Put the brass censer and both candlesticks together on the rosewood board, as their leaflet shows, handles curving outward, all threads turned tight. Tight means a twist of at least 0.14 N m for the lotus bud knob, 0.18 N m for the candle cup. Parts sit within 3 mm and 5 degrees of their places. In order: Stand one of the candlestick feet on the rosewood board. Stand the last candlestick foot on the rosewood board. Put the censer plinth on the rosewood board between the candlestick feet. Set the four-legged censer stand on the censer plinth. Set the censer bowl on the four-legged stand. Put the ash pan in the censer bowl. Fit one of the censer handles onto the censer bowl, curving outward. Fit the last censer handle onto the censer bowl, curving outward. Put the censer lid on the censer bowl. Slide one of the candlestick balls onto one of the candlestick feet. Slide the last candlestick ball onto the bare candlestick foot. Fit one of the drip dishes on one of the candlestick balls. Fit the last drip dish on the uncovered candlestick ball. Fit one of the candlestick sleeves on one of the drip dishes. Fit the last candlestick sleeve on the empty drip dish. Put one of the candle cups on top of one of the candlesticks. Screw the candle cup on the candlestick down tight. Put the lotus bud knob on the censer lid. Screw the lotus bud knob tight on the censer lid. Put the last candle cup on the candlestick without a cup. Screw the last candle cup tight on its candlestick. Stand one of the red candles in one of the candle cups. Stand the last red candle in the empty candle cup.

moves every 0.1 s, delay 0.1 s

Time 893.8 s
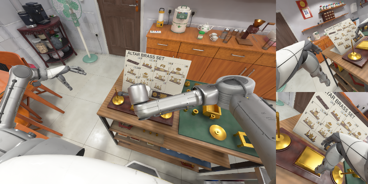C550 R510633347501600503532497595085t511503635i525604636m507603636r489543570e588574310 L410617370544589512445538426104t509510633i525388635m506387635r489387631e373610263

R541475483t500509500i500497501m500495500r500501498e541484489
R549486480499499500500t499496499i500500499m500501500r501500501e547489482
R551495479499499500500t499494499i500500499e549492477
R552500479499499500500e549494472
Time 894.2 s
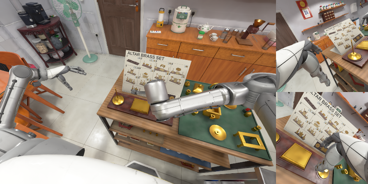C550 R526624340501600503531497595082t511504634i525602636m507601635r489544570e604567306 L410617370544589512445538426104t509510633i525388635m506387635r489387631e373610264

R551500479500498499500e548492469
R551500479e547491465
R551500479499499500500e547489460
R551500479499499500500e546489455
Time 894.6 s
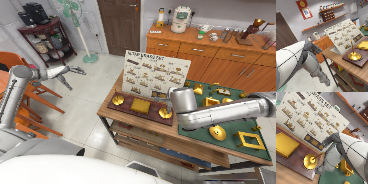C550 R548624332501600504529496596088t510499634i525604635m507603635r490543572e625564292 L410617370544589512445538426104t509510633i525388635m506387635r489387631e373610264

R547500480500498500500e540496452
R531500485500498500500e526537451
R520500491e509576450
R516500493e495585453
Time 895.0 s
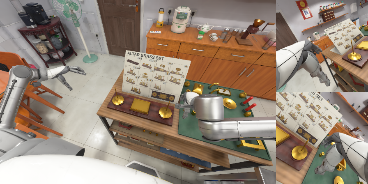C550 R565623325500600503526497597088t510499634i525604635m507604635r490543572e641576267 L409617370544589512445538426104t509510633i525388635m506387635r489387631e372610264

R516501493e487574457
R515501493e482561464
R515501494e480551469
R515500494e479544472
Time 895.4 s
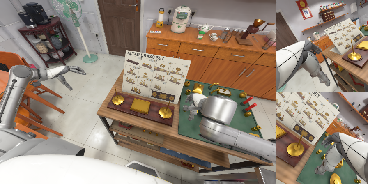C550 R571624323500600503526497597088t510499634i525604635m507604635r490543572e637597254 L410617370544589512445538426104t509510633i525388635m506387635r489387631e373609264

R523500491500500500500e464557462
R537499485500499500500e442573450
R548501479e429570451
R552502477500500499500e436550462
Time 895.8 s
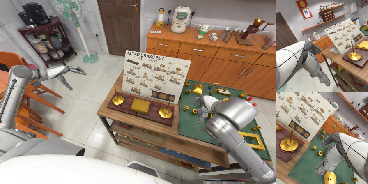C550 R583623318499600502524498597088t510499634i525604635m507604635r490543572e623621237 L410617370544589512445538426104t509510633i525388635m506387635r489387631e373610264

R552502478e462526472
R552502478500499498500e492507472
R552501479
R552500479500499499500
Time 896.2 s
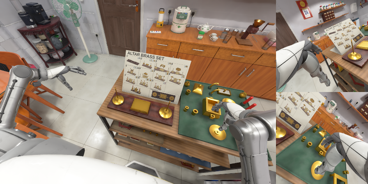C550 R605624309500600503523497597088t510499634i525604635m507604635r490543572e607634222 L410617370544589512445538426104t509510633i525388635m506387635r489387631e373610264

R551500479500499500500
R550500479500499500500
R550500479500499500500
R551500479e512488477
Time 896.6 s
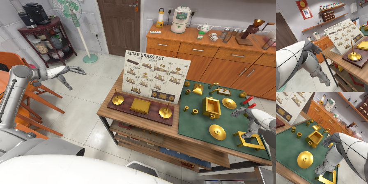C550 R626624301500600502521498598088t510499634i525604635m507604635r490543572e614629209 L410617370544589512445538426104t509510633i525388635m506387635r489387631e373610264

R549503480500499499500e508490480
R545509481500499499500e505492481
R535518485
R523526490500500500500
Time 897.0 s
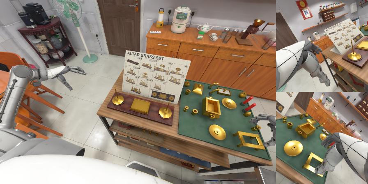C550 R647628293500600502519498598088t510499634i525604635m507604635r490543572e618625198 L410617370544589512445538426104t509510633i525388635m506387635r489387631e372610265

R511527494
R504521497
R501513499
R499507500
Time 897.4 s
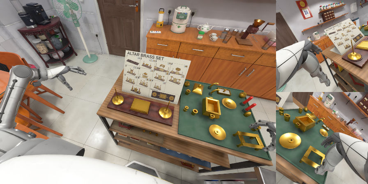C550 R651638291500600502519498598088t510499634i525604635m507604635r490543572e614626195 L410617370544589512445537426104t509510633i525388635m506387635r489387631e372610265

R499503499
hold
hold
hold
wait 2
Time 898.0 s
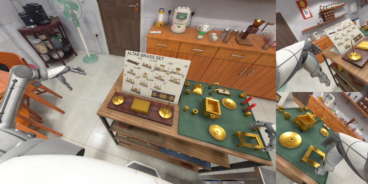C550 R650639291500600502519498598088t510499634i525604635m507604635r490543572e614627195 L410617370544589512445537426104t509510633i525388635m506387635r489387631e372610265

hold
hold
R500499500
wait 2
R500501499
R499508500
R499514501500500499500
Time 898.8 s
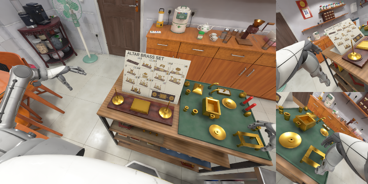C550 R650639291500600502519498598088t510499634i525604635m507604635r490543572e614627195 L410617370544589512445537426104t509510633i525388635m506387635r489387631e372610264

R499516500
R499514499
R500511499
R500509499
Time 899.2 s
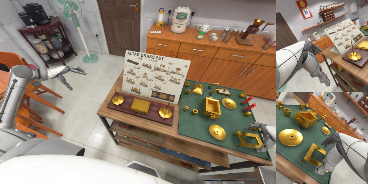C550 R650645292501600502519498598088t510499634i525604635m507604635r490543572e611628194 L410617370544589512445537426104t509510633i525388635m506387635r489387631e372610264

R500507499
hold
hold
R500500499
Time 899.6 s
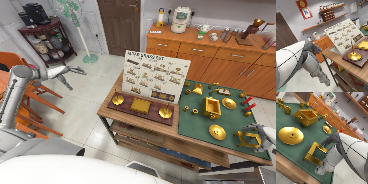C550 R650648292501600502519498598088t510499634i525604635m507604635r490543572e610629194 L410617370544589512445537426104t509510633i525388635m506387635r489387631e372610265

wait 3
Rt501505500i500496500m500497500
Rt501508500i500492500m500493500
Rt502511500i500490500m500490500
Rt502511500i500489500m500489500
Rt500500501i500490500m500489500
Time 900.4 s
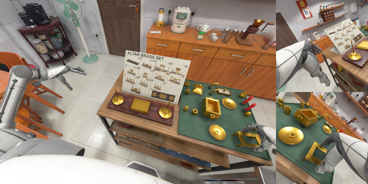C550 R650648292501600502519498598073t511506633i525594635m506595635r490543572e610629194 L410617370544589512445537426104t509510633i525388635m506387635r489387631e372610265

Rt500502500i500499500m501500500
Rt501512500i500497500m500498499r500500498
Rt502524499i499495500m500495499r500500497
Rt502528498i499490500m499490499r500500497
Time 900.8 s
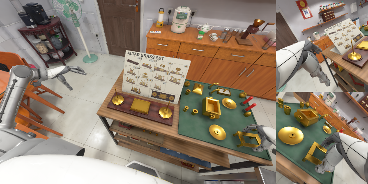C550 R650648292501600502519498598071t511505634i526592635m507593635r490543571e610629194 L410617370544589512445537426104t509510633i525388635m506387635r489387631e372610264

Rt502526498i499488500r500500497
R500498500t502525497i499487499m500488498r500500497
R500497500t502525497r500500497
R500494499t502525497r500500497e501500503
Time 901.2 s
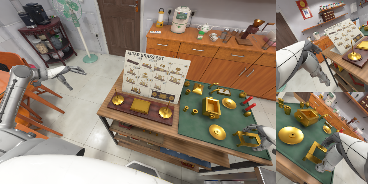C550 R650648292501600502519498598069t512508634i525593636m507593635r490543567e610629194 L410617370544589512445537426104t509510633i525388635m506387635r489387631e372610265

R500490499t502525497r500500497e503499504
R500486499t502525497r500501497e506497504
R501481499t502525497r500501497e509495504
R501480499t502525497e509495504
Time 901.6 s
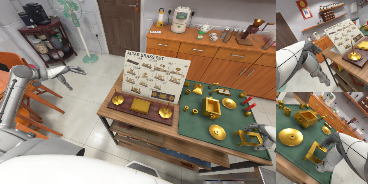C550 R650645292501600502519498598068t512508634i526593635m507593635r490544563e610629195 L410617370544589512445537426104t509510633i525388635m506387635r489387631e372610264

R500484499t502525497m499488498r499501498
R499490499t502525497
R500493499t502525497r500502499 L500499499
Rt502525498
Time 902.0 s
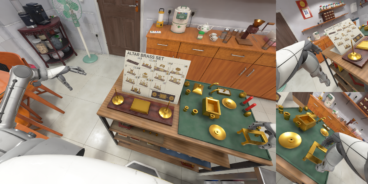C550 R650639292501600502519498598068t512508634i526593635m507593635r489545561e613627196 L410617370544589512445537426104t509510633i525388635m506387635r489387631e372610264

Rt502525498r500501500
Rt502525497
Rt502525497
Rt502525497
Rt502525497
Rt502525497
R500492499t501525497
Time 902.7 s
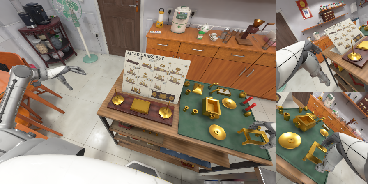C550 R650638292501600502519498598068t512508634i525593635m507593635r489546560e614627196 L410617370544589512445537426104t509510633i525388635m506387635r489387631e372610264

R500481499t501525497
R500467499t501525497
R500455499t501525497
R497447501t501525497
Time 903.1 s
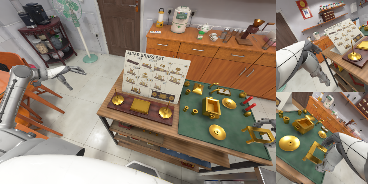C550 R650629292501600502519498598068t512508634i525593635m507593635r489546560e617625197 L410617370544589512445537426104t509510633i525388635m506387635r489387631e372610264

R493444504t501525497e528481522
R483450511t501525497e530476520
R471461519t501525497e529474519
R461474524500501500500t501525497e525475519
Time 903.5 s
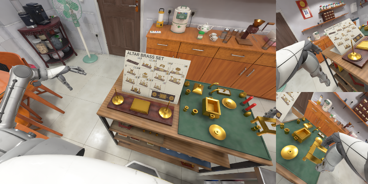C550 R645607296501600502519498598068t512508634i525593635m507593635r489546560e629616204 L410617370544589512445537426104t509510633i525388635m506387635r489387631e372610264

R456486528t501525497e519481523
R453495530500501500500t501525497
R452498531500501500500t501525497
R452498531501501500500t501525497e505492540
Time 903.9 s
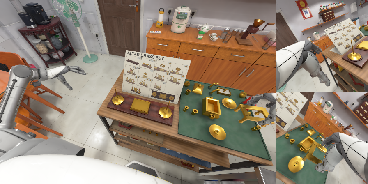C550 R626603308502600501521499598068t512508634i525593635m507593635r489546560e637608214 L410617370544589512444537426104t509510633i525388635m506387635r489387631e372610265

R453498530501501500500t501525497e504491541
R453498529501501501500t501525497e497496548
R451499529501501501500t501525497e497492550
R451498528500501500500t501525497e493492551
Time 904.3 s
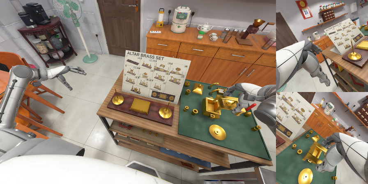C550 R606603321502600501523498597068t512508634i525593635m507593635r489546560e638606233 L410617370544589512444537426104t509510633i525388635m506387635r489387631e372609264

R451498525500501500500t501525497e490490551
R449498522t501525497e489488550
R448498520501501500500t501525497e491480549
R447498518t501525497e491473549
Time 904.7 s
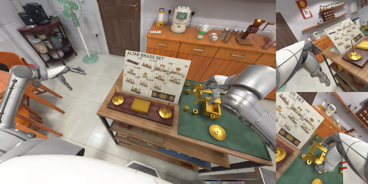C550 R585603332503600501525498597068t512508634i525593635m507593635r489546560e634601255 L410617370544589512445537426104t509510633i525388635m506387635r489387631e372609264

R447498516500501500500t501525497e489468550
R447498513t501525497e485466550
R446498511500501501500t501525497e480464549
R445498508500501501500t501525497e475462548
